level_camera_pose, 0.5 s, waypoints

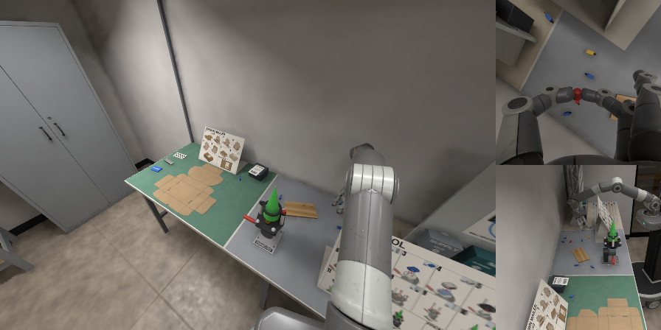R 558 684 539, 16 95 -26, -99 17 0, 9, tips 0 -19 158, 30 99 175, 0 14 160, -30 99 175. Base. Camera 904, 0 62 79, 100 0 0
R640671385516595474401517500009t500500500i500500500m500500500r500500500 B500500500

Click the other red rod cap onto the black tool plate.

R598644395545580461411538474000t500505498i500501500m500491496r500501500
